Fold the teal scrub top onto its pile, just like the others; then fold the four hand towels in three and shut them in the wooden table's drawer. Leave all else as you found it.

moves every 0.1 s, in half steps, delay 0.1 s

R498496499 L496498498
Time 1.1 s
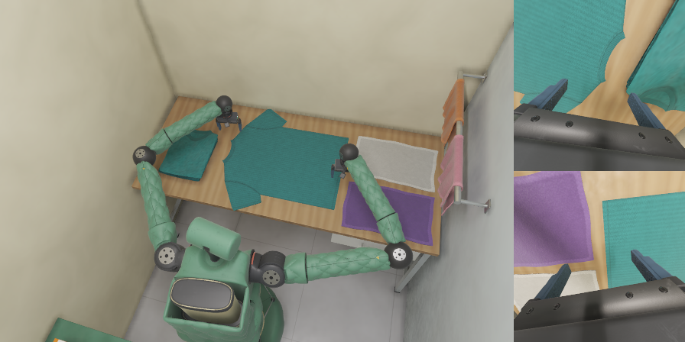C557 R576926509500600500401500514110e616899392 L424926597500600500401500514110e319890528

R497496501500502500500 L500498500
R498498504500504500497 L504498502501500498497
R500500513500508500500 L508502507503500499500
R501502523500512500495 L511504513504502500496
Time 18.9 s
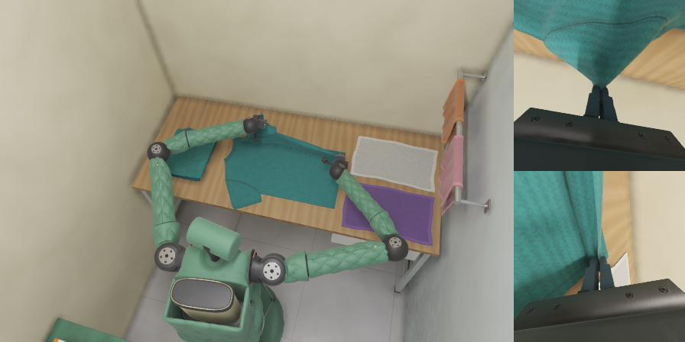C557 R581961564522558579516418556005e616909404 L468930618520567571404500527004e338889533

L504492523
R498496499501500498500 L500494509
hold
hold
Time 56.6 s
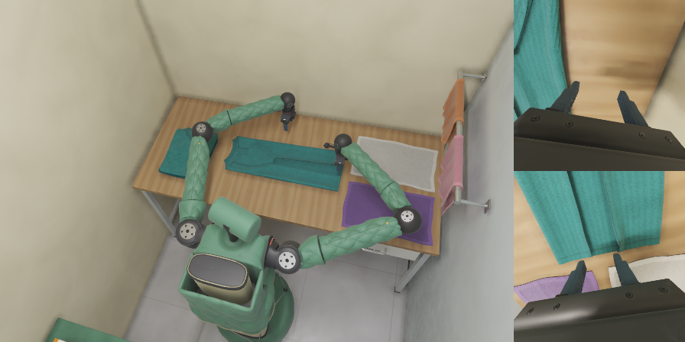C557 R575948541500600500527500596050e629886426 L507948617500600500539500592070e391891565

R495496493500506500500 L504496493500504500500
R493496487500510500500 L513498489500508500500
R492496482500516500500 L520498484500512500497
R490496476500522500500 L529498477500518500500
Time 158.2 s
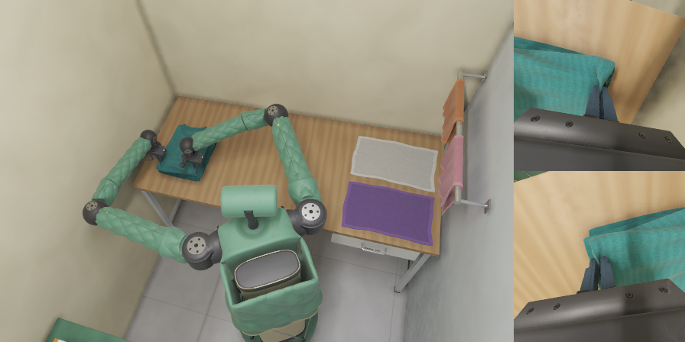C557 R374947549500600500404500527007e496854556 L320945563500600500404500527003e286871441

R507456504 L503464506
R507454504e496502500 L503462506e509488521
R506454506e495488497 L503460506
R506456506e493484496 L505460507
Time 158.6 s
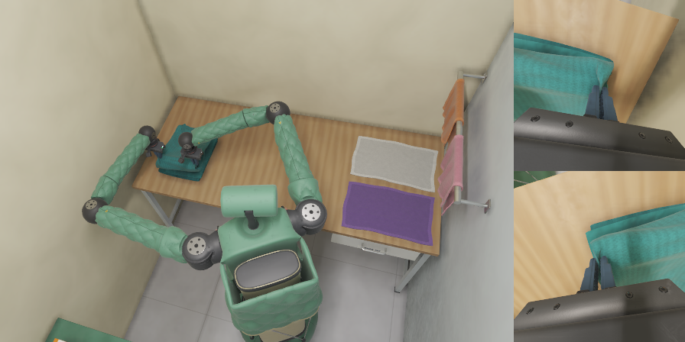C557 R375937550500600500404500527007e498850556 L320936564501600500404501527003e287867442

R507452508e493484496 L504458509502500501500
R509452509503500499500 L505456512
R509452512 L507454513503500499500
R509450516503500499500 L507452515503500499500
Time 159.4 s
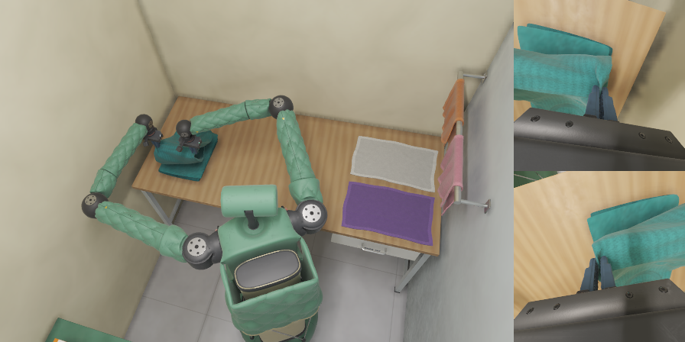C557 R377918557501600503404500527007e502838555 L322919571501600503404500527003e289862447

R508456518 L508454518
R508462514503500499500 L509458516502500501500
R508474511 L506472510
R505482507 L504482505
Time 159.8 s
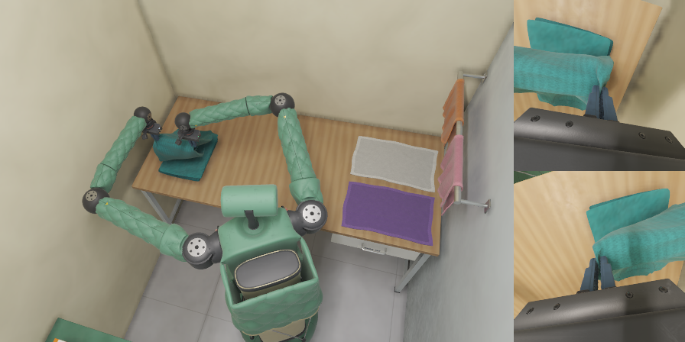C557 R378909561501600505404500527007e504834554 L323910576501600505404500527003e291858450

L502490501
hold
hold
hold
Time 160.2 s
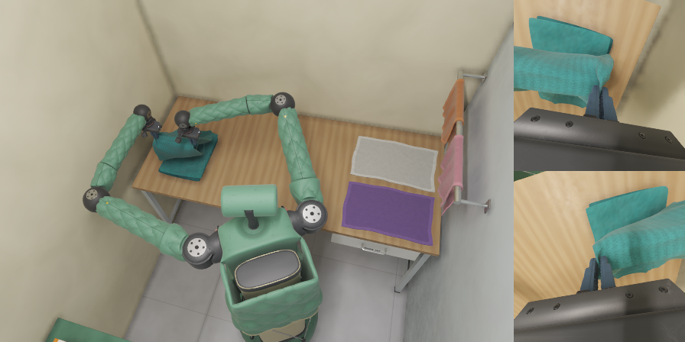C557 R378909562501600505404500527007e504834554 L323909576501600505404500527003e291858450

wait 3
L503496499
R504494497 L503494499
R504490497 L503490499
R504484500 L504484500503500499500
R505476503 L504476502
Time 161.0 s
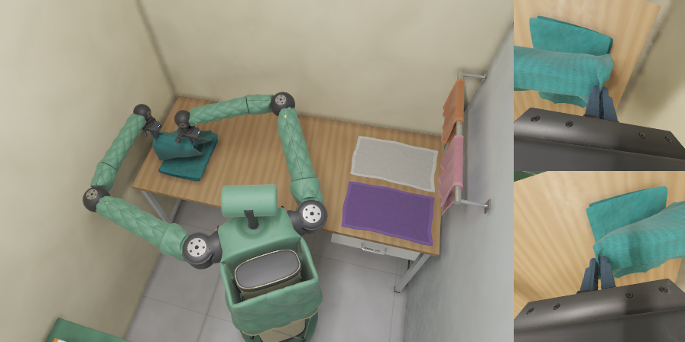C557 R378907562501600505404500527007e504834554 L324907576502600506404500527003e291857450

R504468505503500499500 L504466505
R506460506 L505458507502500501500
R509450509503500499500e488484493 L506450510
R508444514503500499500 L507444513503500499500
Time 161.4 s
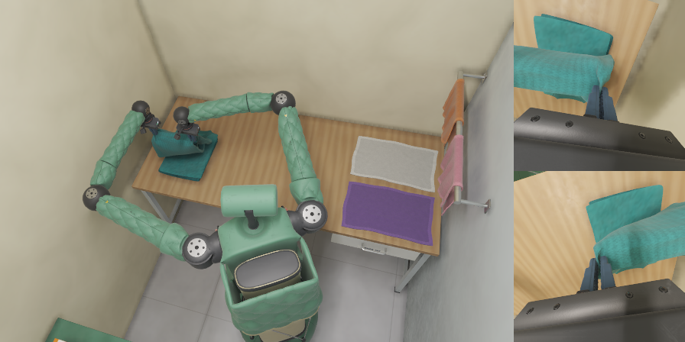C557 R379900564502600507404500527007e505829553 L324900578502600506404500527003e292855451

R509440516503500499500 L509438516e520478529
R510440519503502499500 L509440521504498500500
R512440525504500497500 L512438525504500500500
R511442526504500497500 L511442526503500499500
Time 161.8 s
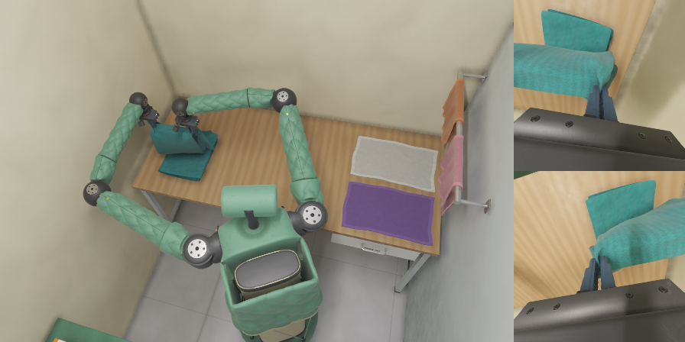C557 R381886569503600509404500527007e506824551 L326886584503600509404500527003e295849455

R511448526503500499500 L511448526503500499500
R512452527503500499500 L512452527504500500500
R514458528505500498500 L511456529504500500500
R513462530505500498500 L513460530505500498500e530486541
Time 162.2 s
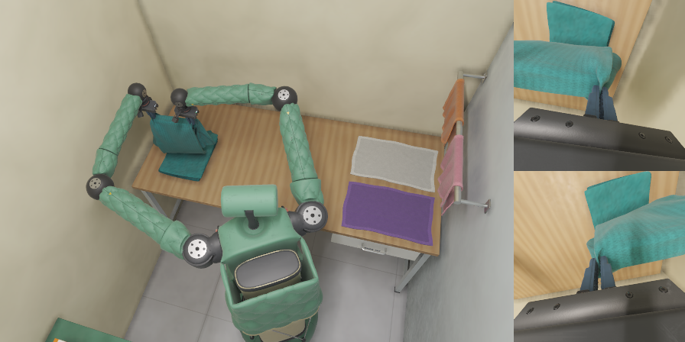C557 R382878575503599511404500527007e507820549 L327877590503599511404500527003e299846461

R516464534505500498500e484494496 L514464533505500498500
R517466539505500498500 L516464538507500499500
R517466544505500498500 L516466545507500499500
R518470546505500498500 L515470547505498498500
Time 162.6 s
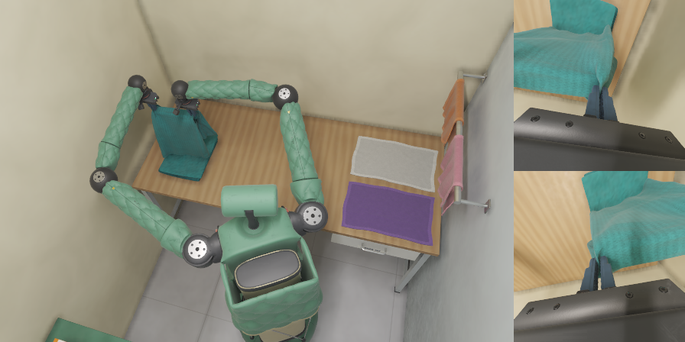C557 R385870585504599515404500527007e508817548 L330870600505599516404500527003e304842467

R519470549508500498500 L518472551505500498500
R520472552508500498500 L520472552507500499500
R520476552505500498500 L521474550507500499500
R521480550505500498500 L519478549507500499500
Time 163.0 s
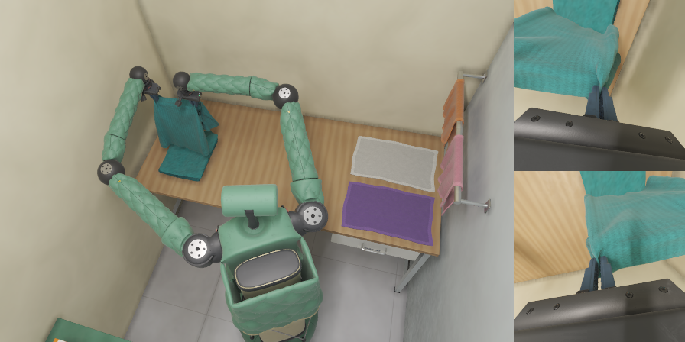C557 R388866596505598519404500527007e508815548 L333865610506598519404500527003e312840476

R520486547508500498500 L519484549507500499500e553500557
R520490547 L517490548507498499500e553502554
R519492545505500498500 L516492545507498499500e553506554
R518494546505500498500 L516496545505500498500
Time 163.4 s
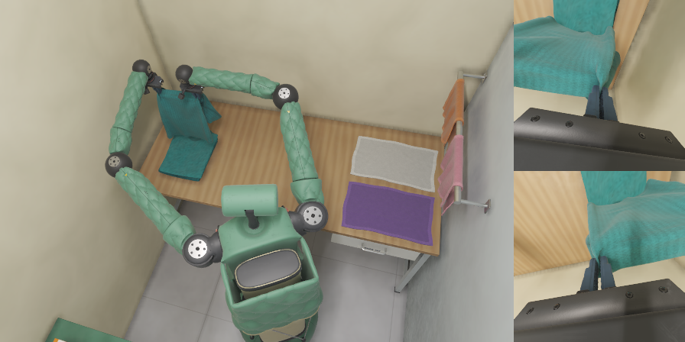C557 R391864607506597523404500527007e507816548 L336864621507597524404500527003e319839484

R515496543505500498500 L515496543504500500500
R517498544505500498500 L517496544506500501500
R518498542507502499500 L518496542507500499500
R518498542507500499500 L516498541505500498500
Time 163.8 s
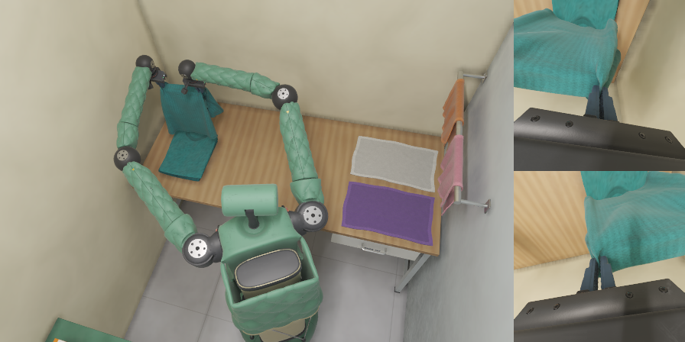C557 R394864618507596528404500527007e506817548 L339864633508596528404500527003e327840492

R518500542506500497500 L516498541505500498500
R517502539 L516500538505500498500
R513502534505500498500 L513502534504500500500
R512502527 L512504527504498500500
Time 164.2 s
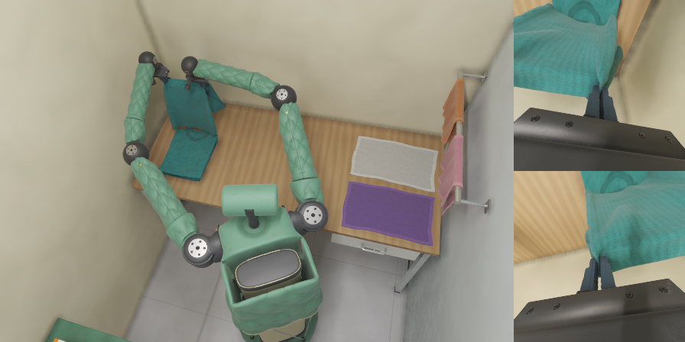C557 R397865627509595531404500527007e505819549 L342865642509595531404500527003e336841499

R513502523504500500500 L512502520504498500500
R511502517503500499500 L508500514504500500500
R508500511 L508498511
R505498507 L505498507
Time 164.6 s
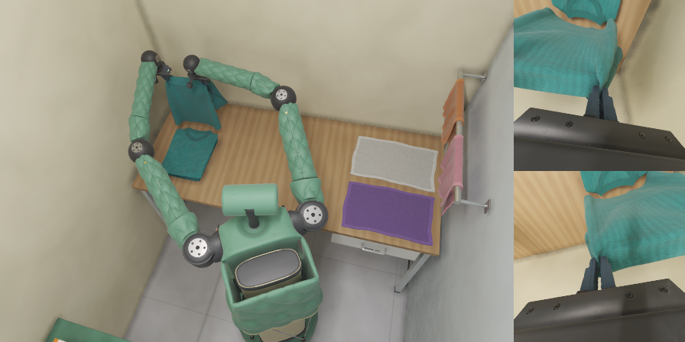C557 R398866631509594532404500527007e504820549 L343866645509594533404500527003e340842502

R505498503
L504496497
hold
hold
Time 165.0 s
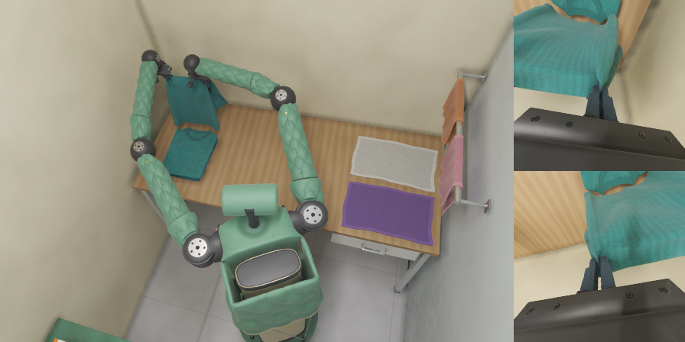C557 R398866632509594532404500527007e504820549 L343866646509594533404500527003e341842502

hold
hold
hold
hold
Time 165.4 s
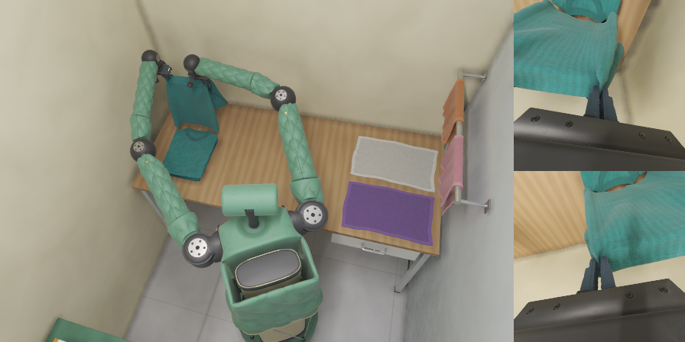C557 R398866632509594532404500527007e504820549 L343866646509594533404500527003e341842502

hold
hold
hold
hold
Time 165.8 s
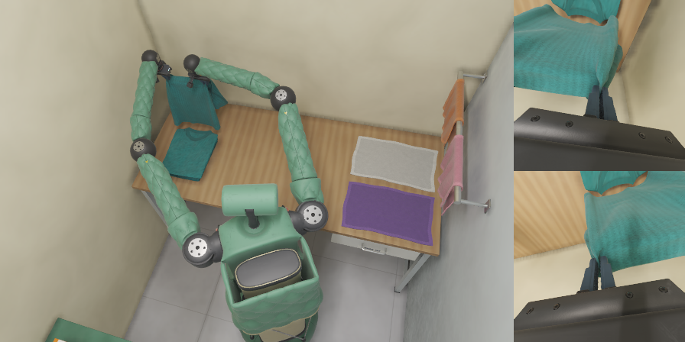C557 R398866632509594532404500527007e504820549 L343866646509594533404500527003e341842502

hold
hold
hold
hold
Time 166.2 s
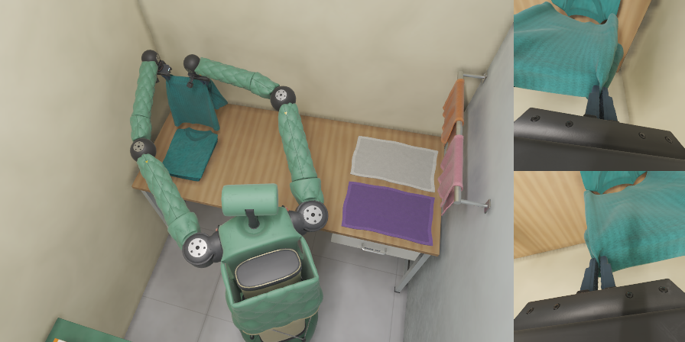C557 R398866632509594532404500527007e504820549 L343866646509594533404500527003e341842502

hold
hold
hold
hold
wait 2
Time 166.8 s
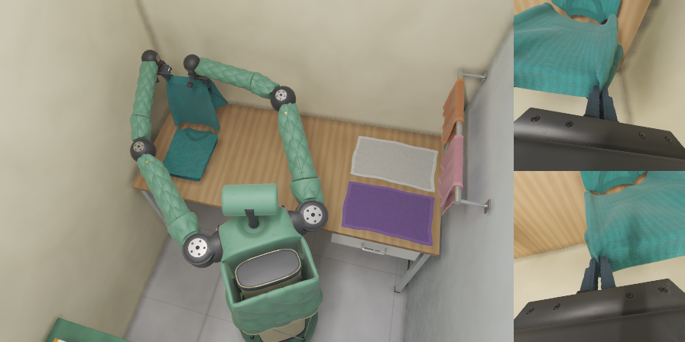C557 R398866632509594532404500527007e504820549 L343866646509594533404500527003e341842502

hold
R504498500 L505496498
R507500504 L506498501
R509504509 L508504507
R509508512 L509508509
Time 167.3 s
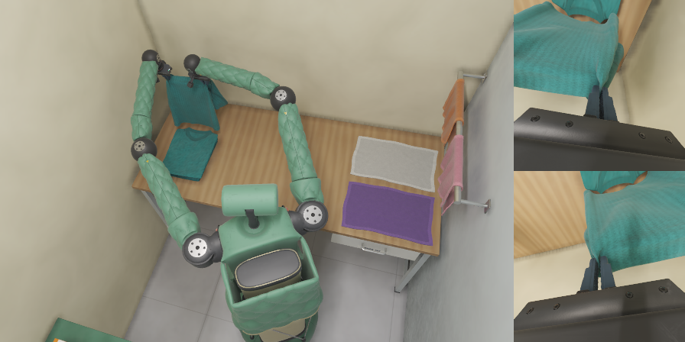C557 R399867633509594532404500527007e504821550 L344867648509594533404500527003e343842504

R508512511e469524503 L509512509
R505514507 L507514504
R503516495 L502516492
R498520483 L496518482e516514516
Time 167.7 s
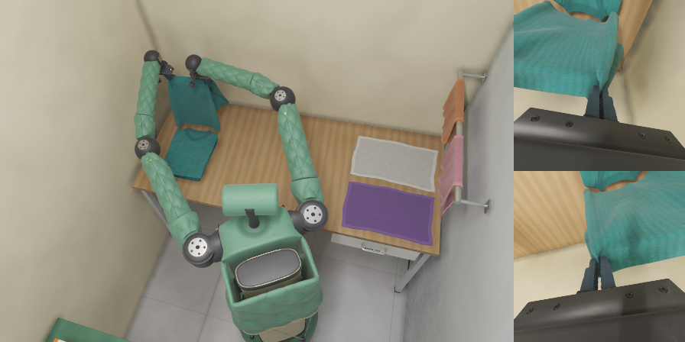C557 R399872634509594532404500527007e504822550 L344872648509594533404500527003e344844504

R497520473 L494520474498500499500e506516506
R494520465497500501500 L494518465497500501500
R496516466 L493516462
R494514465497502501500 L492514464497500501500
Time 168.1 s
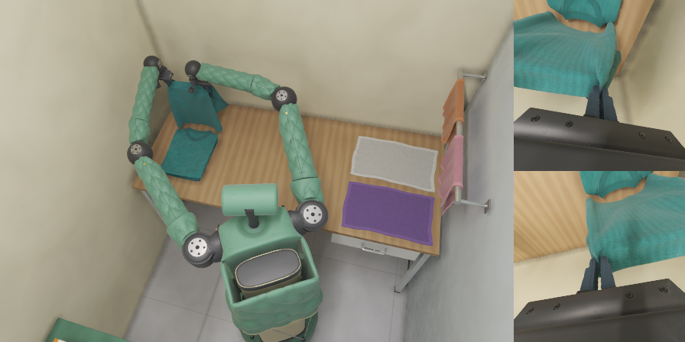C557 R397876628509595531404500527007e506823551 L342876643509594532404500527003e334845499

R493512462497502501500 L493512462495500502500
R493510459495500502500 L493510459
R492510457495500502500 L491508458496500503500
R490508456495500502500 L490508456495500502500
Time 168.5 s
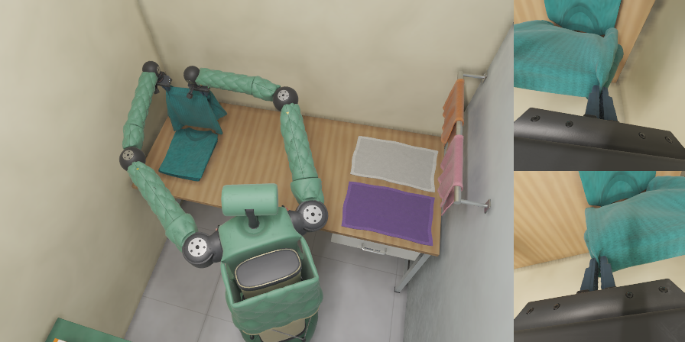C557 R395879620508595529404500527007e507823551 L340879635508595529404499527003e326847492

R492508457 L492508457
R493512459496500500500 L491510458496500500500
R493514459495500502500 L491512458e488512493
R492516461 L491514458496500503500
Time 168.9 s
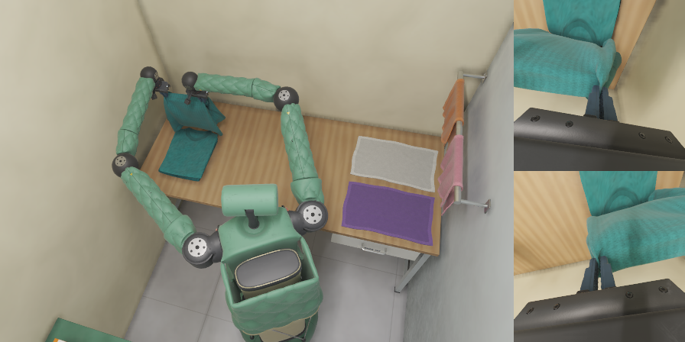C557 R392882611507596526404500527007e508824551 L337882626508596526404500527003e318848486

R493516459497500501500 L493516459496500503500
R493516459497500501500 L493516459
R493516462497500501500 L491516463496500500500
R494516465496500500500 L491514466
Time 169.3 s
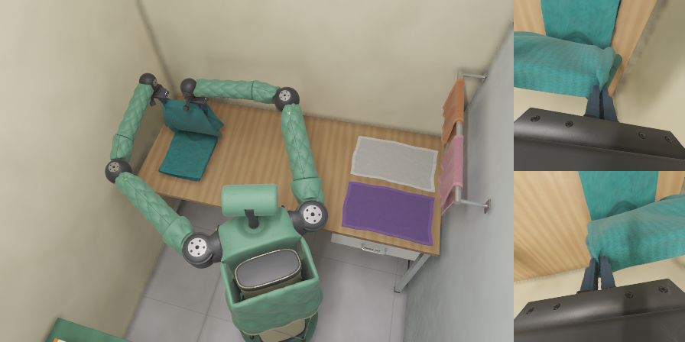C557 R390887603506597524404500527007e509825552 L335886618507597524404500527003e312850479

R496514470 L494514469497500501500
R496510477497500501500 L496510475497500501500
R500504484 L500506484
R503502490 L501502489499500502500
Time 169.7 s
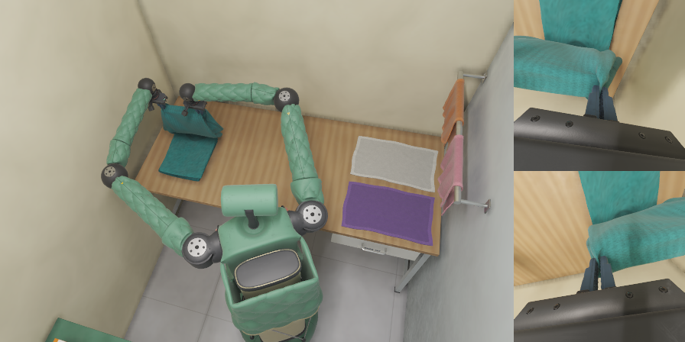C557 R389890598506597522404500527007e509826552 L334890613507597522404500527003e308852476

R503500495
hold
hold
R504496497
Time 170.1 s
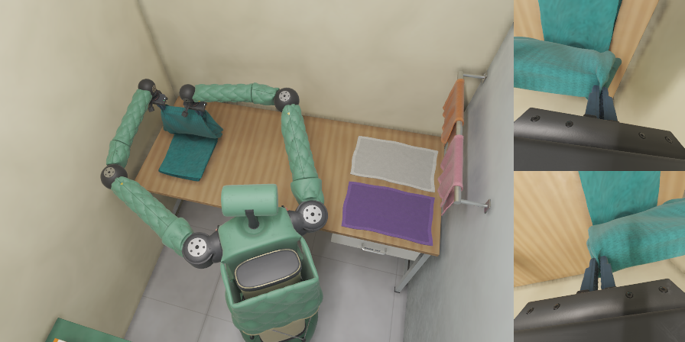C557 R388890598506597522404500527007e508826552 L334890612506597522404500527003e308852475

hold
hold
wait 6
R503498495 L502496496
L501498494
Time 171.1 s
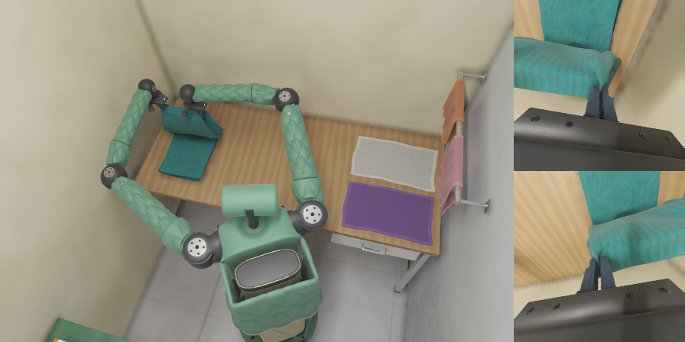C557 R388890598506597522404500527007e508826552 L334890612506597522404500527003e308852475

R502500492 L500500491
R500504488 L500504488
R498508483 L500506484
R497510480497500501500e481516501 L497508480e503508504
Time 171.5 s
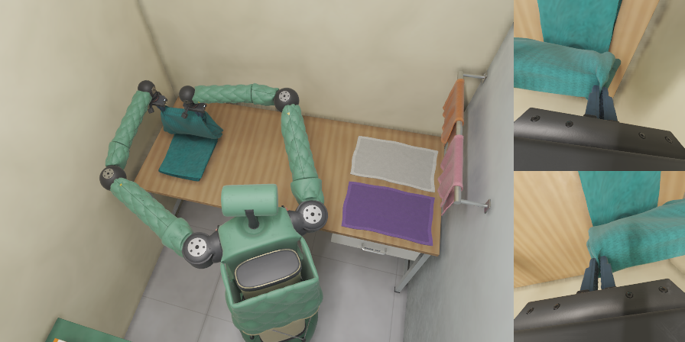C557 R388892596506597522404500527007e508826552 L333892610506597522404500527003e306853473

R497514476 L495512477497500501500
R497516473 L495516472
R496520470 L496520470
R496522470 L493520471
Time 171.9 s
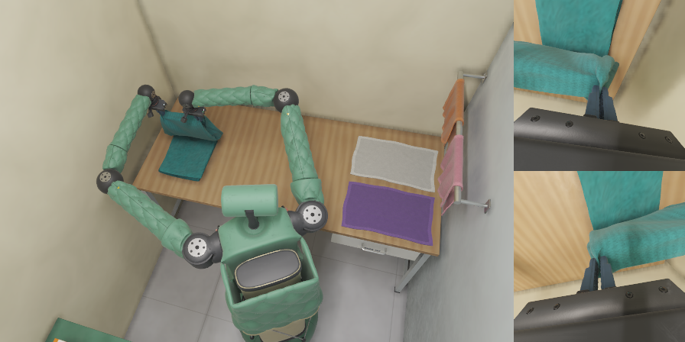C557 R386896590506598521404500527007e508827552 L332896605506598521404500527003e302854469

R494524469497500501500 L493522471
R494522469 L494522469497500501500
R494524469 L492524468
R494524469 L496524470
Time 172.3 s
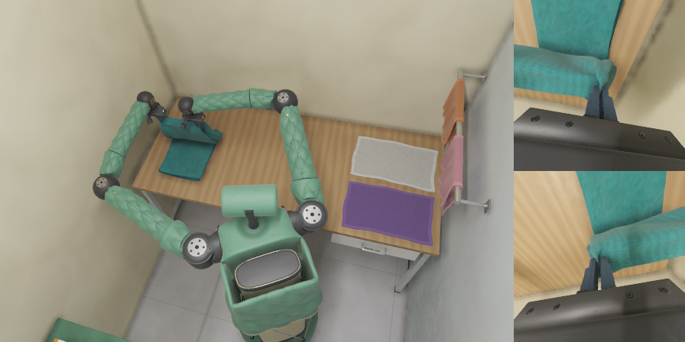C557 R385902584505598520404500527007e507829553 L330902598505598520404500527003e298857463

R496524470497500501500 L493524471
R497526469 L494524469497500501500e496512495
R496526470 L495524472
R495528472 L495526472
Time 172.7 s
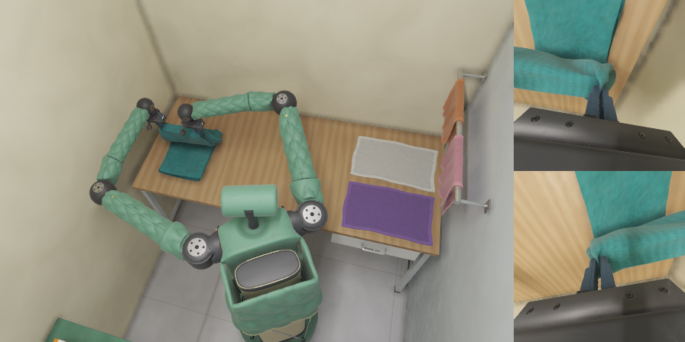C557 R383908578505598519404500527007e505832553 L328908592505598519404500527003e295859458

R495528472497500501500 L493530471497500501500
R495528472 L493528471
R497530473 L495528472
R497532473e476524503 L497530473499500502500
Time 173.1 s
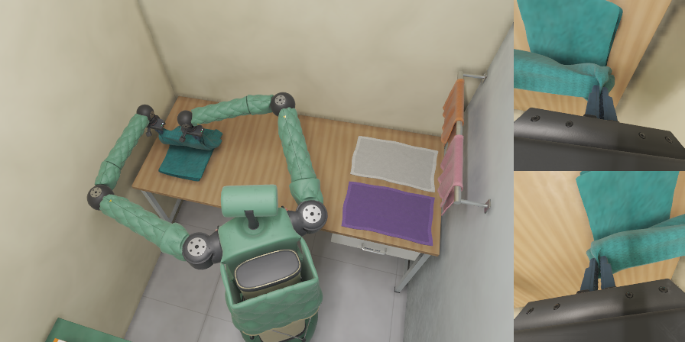C557 R381916572505598518404500527007e504835554 L326916586505598517404500527003e292862453

R496532470497502501500e476524503 L495532472
R495530472 L495530472497500501500
R497532473 L494532474
R497532473 L494534474
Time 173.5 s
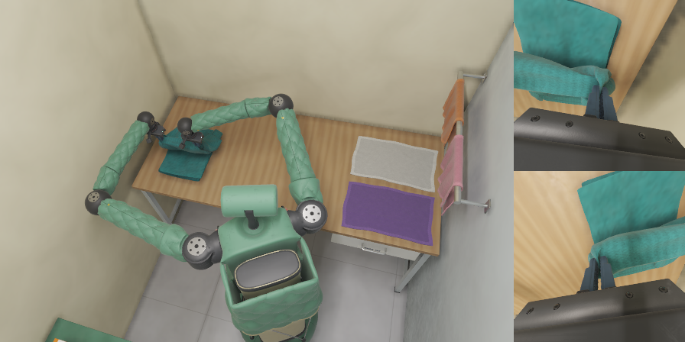C557 R380924566505599516404500528007e501838554 L325924580504599516404500527003e290865449

R496532475497500501500 L494532474
R494532474 L496530475499500502500
R496532475 L496530475497500501500
R497532476 L496532475e500514500
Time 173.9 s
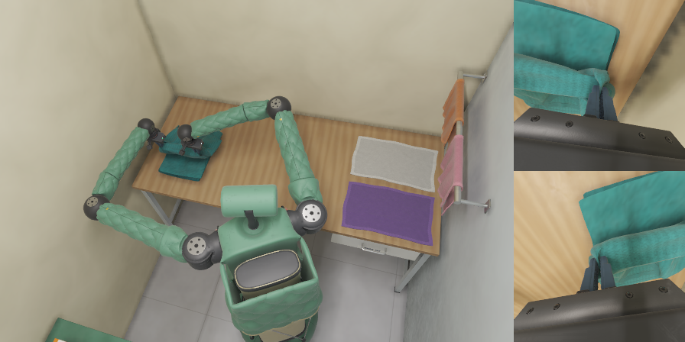C557 R378931561504599515404500527007e499842555 L323931575504599515404500527003e288869444

R497532476 L495532477
R497534473497498501500 L495530477
R496532475 L496530475499500502500
R496532477 L495530477
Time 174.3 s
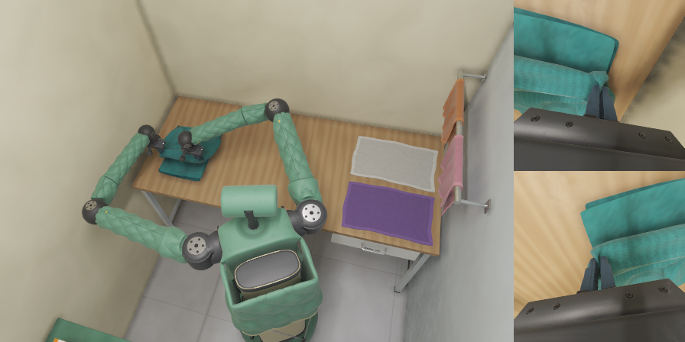C557 R377940556504599514404500527007e496846555 L322939570504599515404500527003e286871440

R497528480 L495530479
R499528481 L497528480
R498522483 L498522483
R499518486 L499518486497500501500
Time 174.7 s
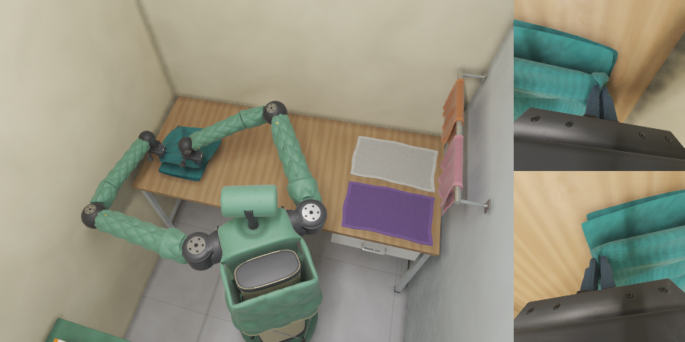C557 R376945552504599514404500527007e494850555 L321945567504599515404500527003e285873437

R500514488 L500514488
R501510489 L500510491
R502506492 L499504493
R503502495 L500500496
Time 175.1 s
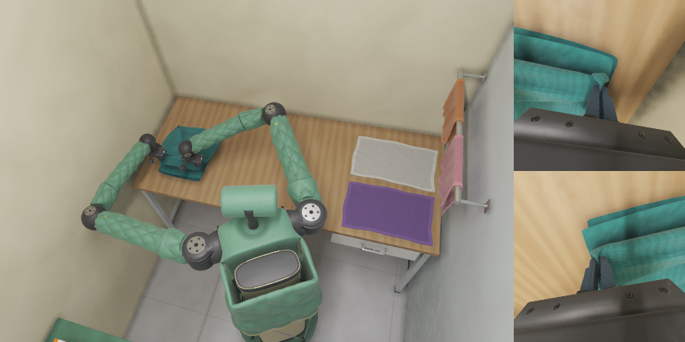C557 R375948550504599514404500527007e493851555 L320948565504599513404500527003e284875436

R502500496498502499500
hold
hold
hold
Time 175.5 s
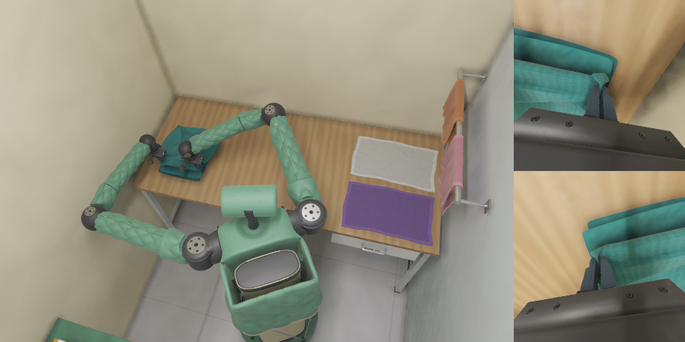C557 R375949550504599513404500527007e492852555 L320949565504599513404500527003e284875436

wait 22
R500498496 L499498493
R499502490 L497502489e503502506
R497504485 L494504485
R493504483 L493504483
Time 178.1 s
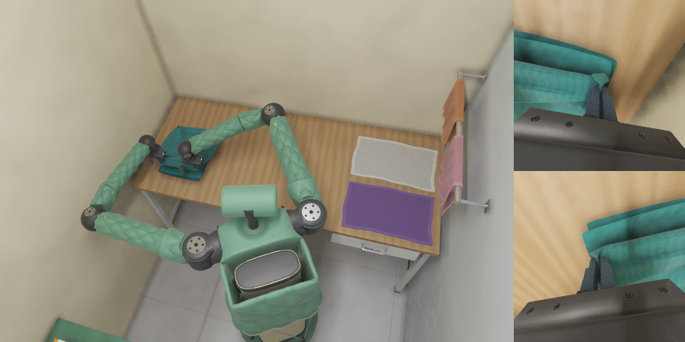C557 R374949549504599514404500528007e491851555 L319949563504599514404500527003e284874434

R494508481 L492508482
R493504483 L490504481
R492504482 L490504481
R493504480 L492504482
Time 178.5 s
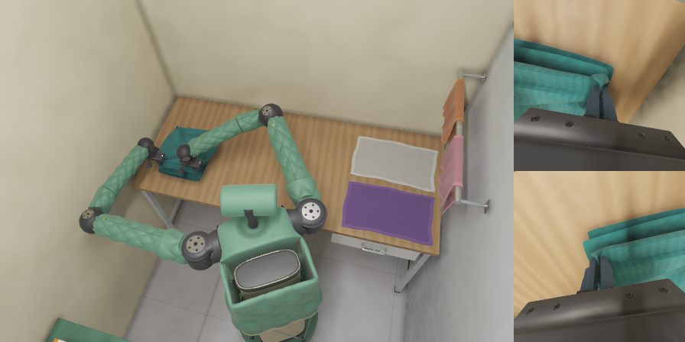C557 R372951546504599514404500528007e488853554 L317951560504599514404500527003e283875430

R495504484 L494504485
R499502490 L495502488
R501500494
hold
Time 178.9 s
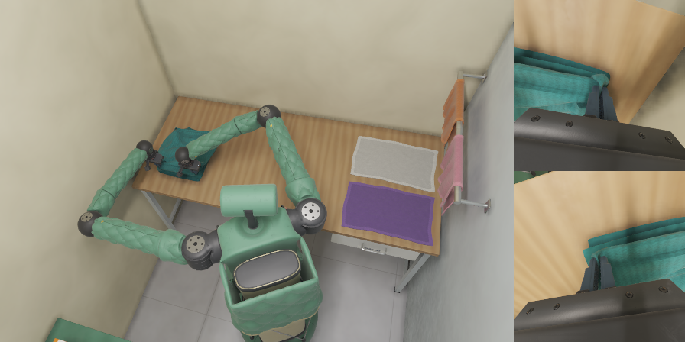C557 R371953543504599514404500528007e487853554 L316953557504599514404500527003e282875428

hold
hold
R504496497500500500497 L499496497
R504496497500500500506 L498496499500500500510
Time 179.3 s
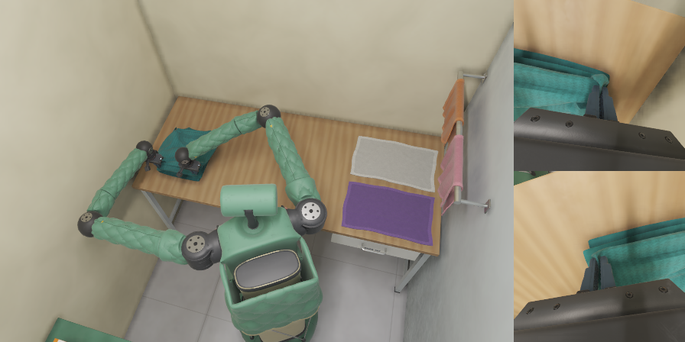C557 R371953543504599514404500527006e487854554 L316953557504599513404500527003e282875428

R505496496 L496494498
R507494495500500500521 L496494500500500500523
R509490496 L496490500
R508488498499500502512 L498488499499500502512
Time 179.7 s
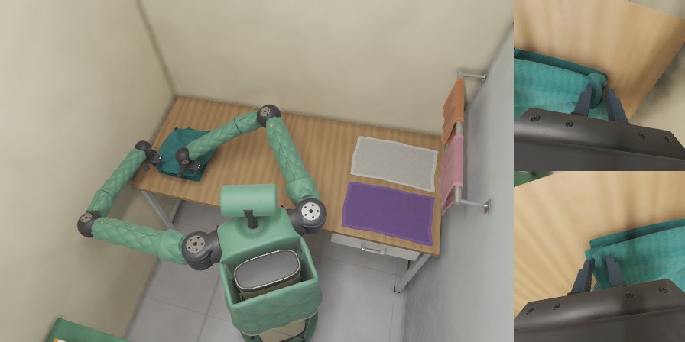C557 R372952542504599514404500527026e487853554 L314952557504599513404500527026e282875428

R508486498 L500484500
R507480499500500500509 L504478502499500502509
R507464504497500501500 L506464506497500501500
R508450511495500502510 L510448510497500501509
